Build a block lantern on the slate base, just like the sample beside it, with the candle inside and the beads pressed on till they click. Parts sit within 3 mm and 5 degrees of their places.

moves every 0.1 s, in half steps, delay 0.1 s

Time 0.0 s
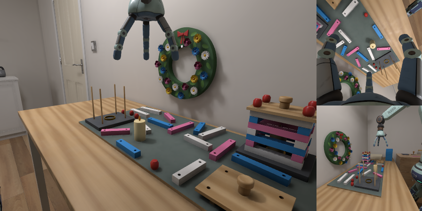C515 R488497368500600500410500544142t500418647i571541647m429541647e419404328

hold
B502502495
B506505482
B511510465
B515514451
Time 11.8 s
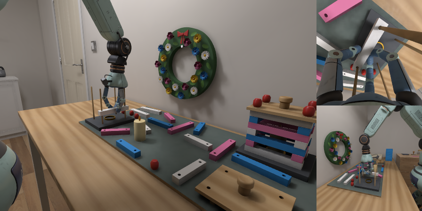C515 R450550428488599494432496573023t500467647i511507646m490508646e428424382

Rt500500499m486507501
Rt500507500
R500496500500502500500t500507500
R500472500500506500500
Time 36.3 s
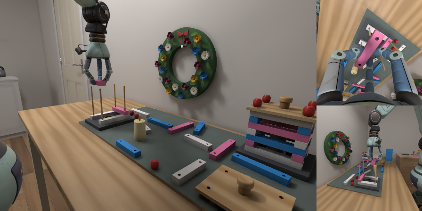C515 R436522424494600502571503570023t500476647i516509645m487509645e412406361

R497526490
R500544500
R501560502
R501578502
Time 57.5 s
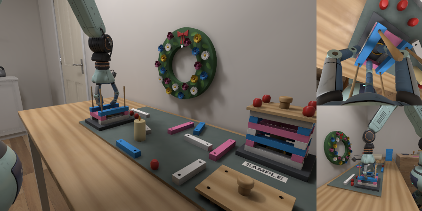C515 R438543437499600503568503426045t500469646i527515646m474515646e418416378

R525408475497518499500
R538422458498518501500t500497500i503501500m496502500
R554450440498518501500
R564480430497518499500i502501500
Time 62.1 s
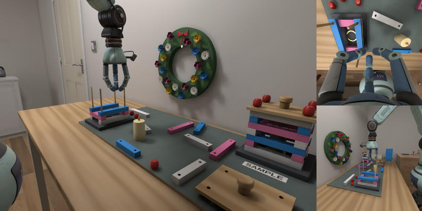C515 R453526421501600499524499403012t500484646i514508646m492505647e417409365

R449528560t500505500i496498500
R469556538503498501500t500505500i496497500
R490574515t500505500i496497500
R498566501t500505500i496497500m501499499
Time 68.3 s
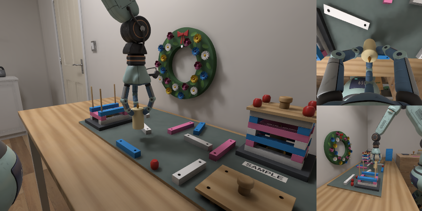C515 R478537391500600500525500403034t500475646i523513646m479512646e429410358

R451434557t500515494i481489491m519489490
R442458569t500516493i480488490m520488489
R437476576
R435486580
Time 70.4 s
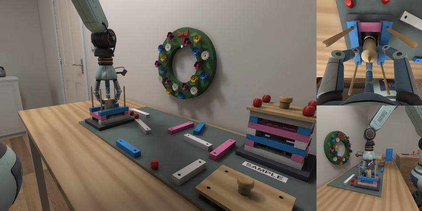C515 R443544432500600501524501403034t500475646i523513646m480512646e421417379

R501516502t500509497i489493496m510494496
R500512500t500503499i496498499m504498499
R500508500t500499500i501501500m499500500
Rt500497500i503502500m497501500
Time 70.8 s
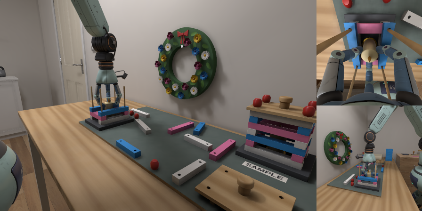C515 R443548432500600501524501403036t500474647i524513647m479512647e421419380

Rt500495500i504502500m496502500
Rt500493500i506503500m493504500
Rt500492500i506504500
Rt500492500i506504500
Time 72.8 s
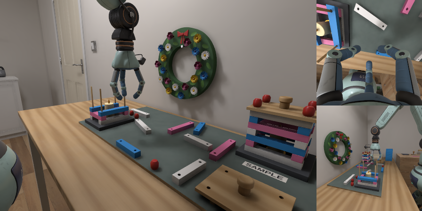C515 R472532395499600502544502410047t500468647i527516646m473516647e425409356

R566532417497488499500
R566534417499488498500
R566534417499490498500
R566532417499490498500
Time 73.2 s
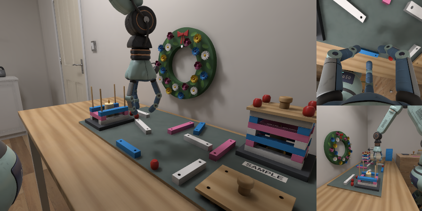C515 R487539377499600501552501414047t500468647i527516646m473516647e436413353

R566532417499488498500
R566532417497488499500
R565534416497488499500
R565534416498488497500
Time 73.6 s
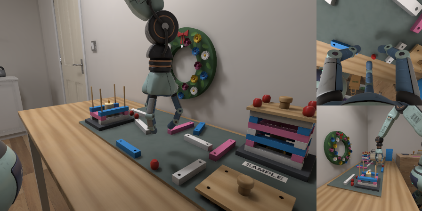C515 R501546359499600501559501419047t500468647i527516646m473516647e448419348

R563532419498490497500
R559528426499490498500
R548522441499492498500
R532516459499494498500
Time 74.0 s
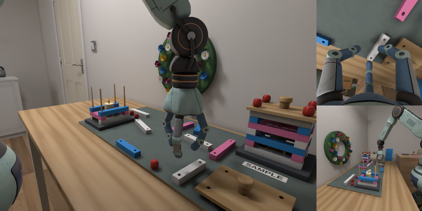C515 R514553342500600501565501424047t500468647i527516646m473516647e458426342

R516508480
hold
hold
hold
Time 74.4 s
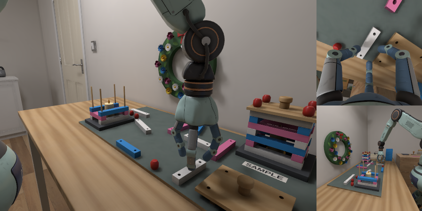C515 R517555338500600500566500425047t500468647i527516646m473516647e459427340

hold
R499530503498502501500
R498556505498504501500t500505500i496497500m504498500
R500550504
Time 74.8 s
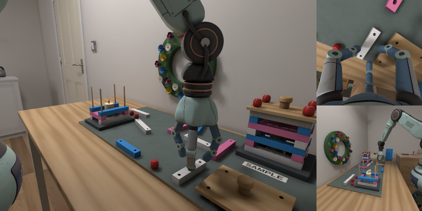C515 R517559338500600500566500425047t500468647i527516646m473516647e462431341

R500530500t500505500m504498500
Rt500505500i496498500m504497500
R500504500t500505500i496498500m504497500
Rt500505500i496498500m504497500
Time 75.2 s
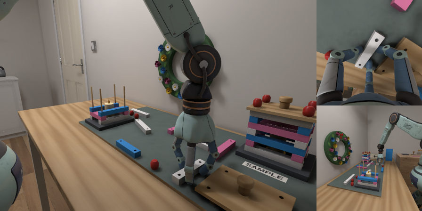C515 R517564339500600500565500424035t500475647i522513646m478513647e464433341

Rt500501500i496497500m505497500
Rt500501500i500499500m501499500
Rt500505498i496497498m504497498
Rt500509496i493495496m507495496
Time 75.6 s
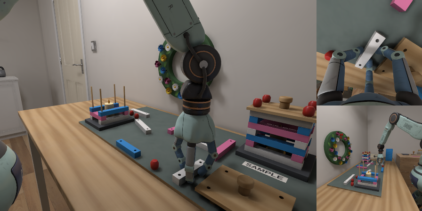C515 R517564339500600500565500424030t500476647i520512647m480512647e464433341

hold
R500494500i495495498
R498470501500496500500t500507498i498494499
R498442501500490500500m502494499
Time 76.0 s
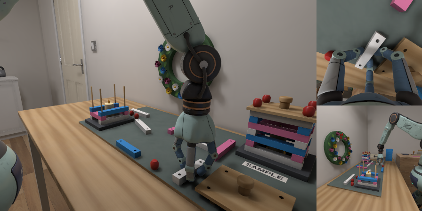C515 R517564339500600500565500424025t500478646i516512645m484511645e464433341

R494414506500478500500
R487398514500468500500t500508497i496496498m504496498
R475398525500464500500
R466404537501462502500
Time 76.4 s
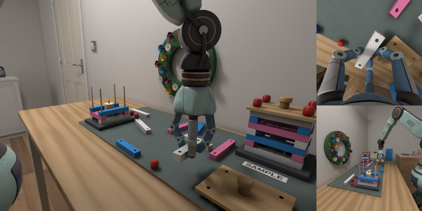C515 R515544341501600500578499437024t500477647i516511645m485511645e450420342

R454416553501462502500
R442434564500462500500
R435452573500464500500
R429466578501464502500
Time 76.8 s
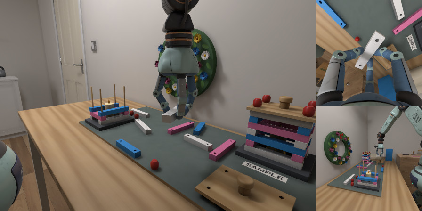C515 R504528353501600500593499462024t500477647i515511645m486511645e435410345

R427482582501462502500
R425490583501462502500
R425494583501464502500
R426496585501464502500
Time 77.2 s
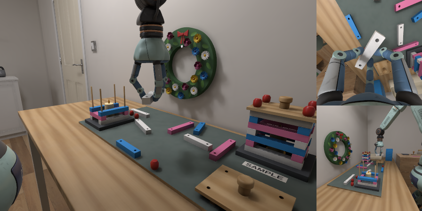C515 R488524371501600500599499490024t500477647i515511645m486511645e423406348

R427498582501464502500
R425496583501462502500
R426496585501462502500
R425496583503464501500
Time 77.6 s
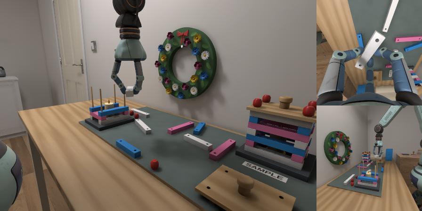C515 R472523389500600500598500518024t500477647i515511645m486511645e417404351

R425496583503464501500
R425496583501464502500
R424496586501462502500i497495498m502495498
R426498585501464502500
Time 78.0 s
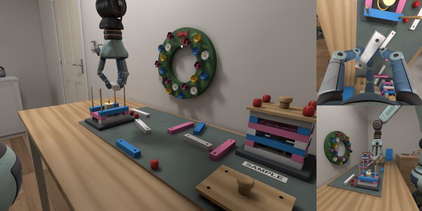C515 R455522406501600500590499544023t500477647i515511645m486511645e413404354

R427498582501464502500
R433498576501466502500
R446498560504474503500
R462498542503482501500
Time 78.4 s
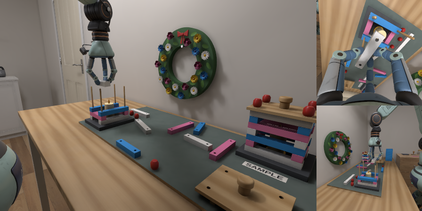C515 R442521422500600500577500564022t500477647i513511644m486511644e412406360

R482498521501492502500
R495500507
hold
hold
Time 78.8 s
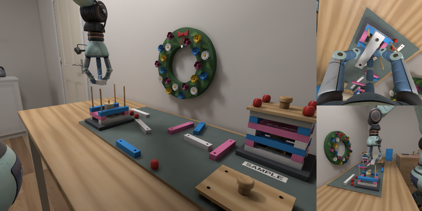C515 R437521427499600501571500570022t500477647i513511644m486511644e412406362

hold
R497504486498500508500
R493510472494500515500
R496518480
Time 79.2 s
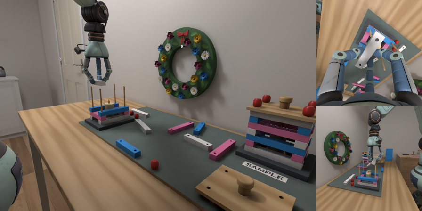C515 R436522424494600499571505570022t500477647i513511644m486511644e412406362

R498528492
R500538500
R501550502
R500566500
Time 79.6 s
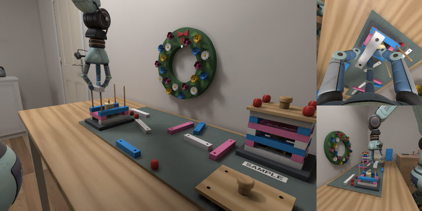C515 R436530423493600498571506570022t500477647i513511644m486511644e415409366

R500578500
R501570502
R500556500t500506498i499497499m502497499
R502534499t500502499i500499500m501499500
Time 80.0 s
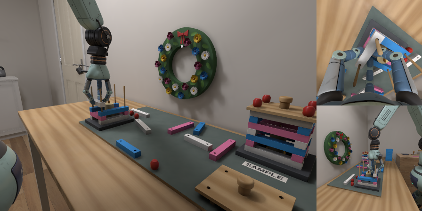C515 R436545423493600498571506570022t500477647i513511644m486511644e419414375

R502516499t500499500i501501500m499501500
R500506500t500497500i503502500m497502500
Rt500496500i505503500m495503500
Rt500492499i511504501m490504501
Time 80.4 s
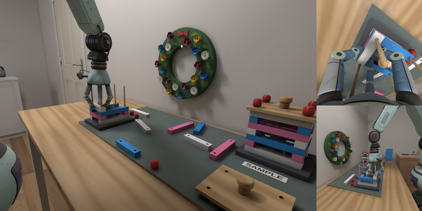C515 R436547423493600498571506570028t500474647i515513644m484512644e419416376

Rt500495500i510503502m490503502
Ri508502502
Rm496501501
R500494500m498500501
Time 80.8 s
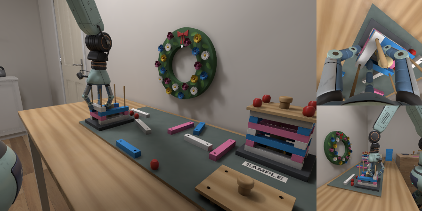C515 R436547423493600498571506570044t500469647i525515646m475515646e419415376

R500472500i501500500
R500446500i501500500
R503420498m499500500
R512406493500502500500
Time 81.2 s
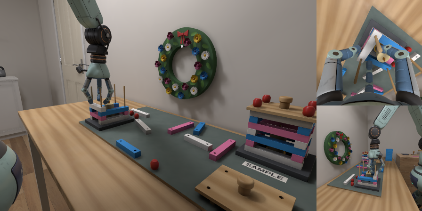C515 R436536423493600499571506570046t500469647i526516647m474515647e416411369

R537416484500504500500
R563440474499504498500i501500500
R584476467
R591510463499502498500
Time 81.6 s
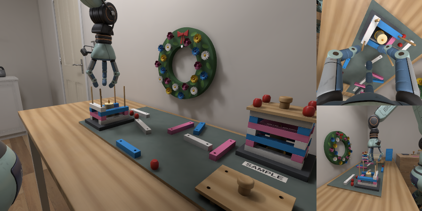C515 R448523418494600499573505568046t500469647i527516647m473515647e416407361

R595530461501504497500
R593538462500504496500
R591540463500504496500
R591540463
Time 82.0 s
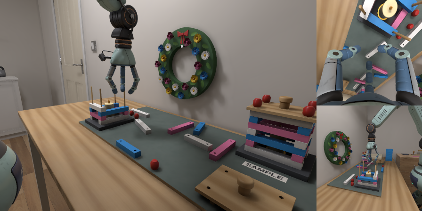C515 R468530410495600500575504566047t500469647i527516647m473515647e425411363

R593540462501504497500
R591538463500504496500
R591538463
R591538463500502496500
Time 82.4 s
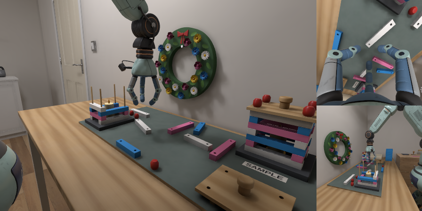C515 R488538402496600500576503565047t500469647i527516647m473515647e438418365

R591538463500504496500
R591538463
R591538463501504497500
R591538463500504496500
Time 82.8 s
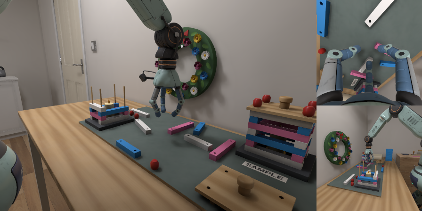C515 R508547393497600500578502563047t500469647i527516647m473515647e451428364

R587536463500504496500
R582534466
R563526474501502497500
R542518481
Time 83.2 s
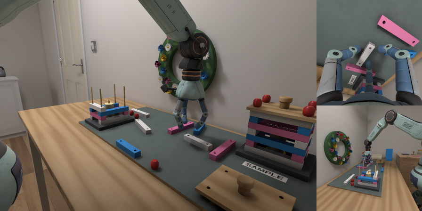C515 R526554386499600501579501561047t500469647i527516647m473515647e462438362

R520508491
hold
R501500502499500498500
hold
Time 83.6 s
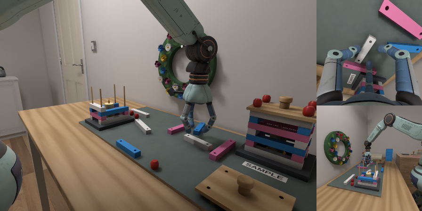C515 R528555385500600500579500561047t500469647i527516647m473515647e463440362

R500500500
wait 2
R499528498500502500500
R499554498t500506500i496498500m504498500
R502550499
